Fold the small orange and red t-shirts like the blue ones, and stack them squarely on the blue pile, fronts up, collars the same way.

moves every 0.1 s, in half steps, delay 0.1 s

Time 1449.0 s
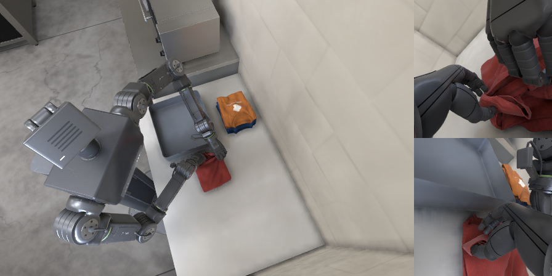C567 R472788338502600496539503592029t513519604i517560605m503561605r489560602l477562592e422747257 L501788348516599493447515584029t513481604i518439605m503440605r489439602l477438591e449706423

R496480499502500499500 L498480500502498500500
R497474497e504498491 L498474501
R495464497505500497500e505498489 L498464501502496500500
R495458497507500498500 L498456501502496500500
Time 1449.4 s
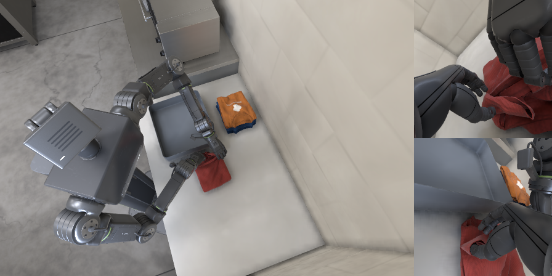C567 R472786338502600497539501592029t513519604i517560605m503561605r489560602l477562592e422747256 L501785349515599494446514583029t513481604i518439605m503440605r489439602l477438591e449705423

R494448499507500498500 L498448501501496502500
R494442499509500496500 L499442504503496503500
R494452499 L500452502
R494470499 L498468501
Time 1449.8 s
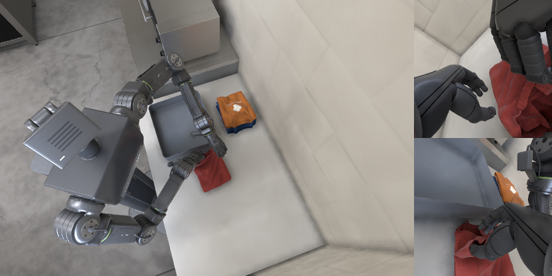C567 R472778338504600501539497592029t513519604i517560605m503561605r489560602l477562592e423747255 L501777349514599495444512582029t513481604i518439605m503440605r489439602l477438591e449700425

L496486499500498500500
hold
hold
hold
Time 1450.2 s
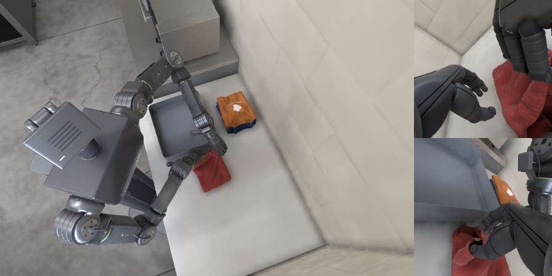C567 R472775338505600502539496592029t513519604i517560605m503561605r489560602l477562592e423747254 L501775349514599496443512582029t513481604i518439605m503440605r489439602l477438591e449698426

L499498498
hold
L499498496
R498496500 L505496489502500500500
R496494501502502499500 L512492478
R495488503505502497500 L524488463504500501500
